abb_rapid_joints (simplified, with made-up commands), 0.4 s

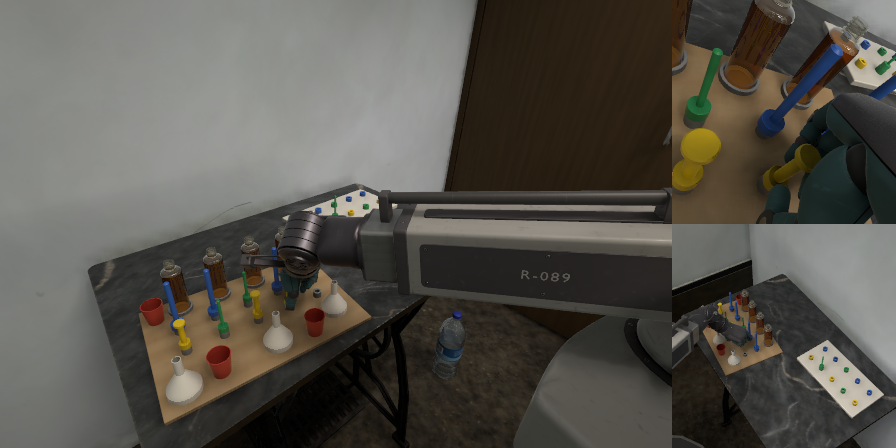R joints -42 80 28 -32 -63 76, 529 332 32, -1 11 -99, 93 -36 -5, 6, tips 18 30 104, 18 65 105, 6 36 86, -8 31 78, -18 32 70. Torso joints 561. Base. Camera 14 493 499, 78 -40 -48, -45 -89 1
MoveAbsJ [-42.1,80.3,28.4,-31.8,-62.8,75.9], v10, fine, tool0;
g_MoveTo 5.8;
Set_thumb [17.5,29.8,103.8];
Set_index [17.9,65.4,105.0];
Set_middle [6.1,35.9,86.4];
Set_ring [-8.4,31.4,77.7];
Set_little [-18.2,32.3,69.7];
Set_torso [561.0];
Set_base [0.0,0.0,0.0];

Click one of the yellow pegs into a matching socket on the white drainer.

MoveAbsJ [-42.1,80.1,30.2,-31.9,-62.7,76.0], v20, fine, tool0;
g_MoveTo 0.8;
Set_thumb [17.5,32.6,103.2];
Set_index [18.7,59.7,103.8];
Set_middle [6.2,36.4,87.0];
Set_ring [-8.1,31.4,77.9];
Set_little [-17.5,32.1,71.0];
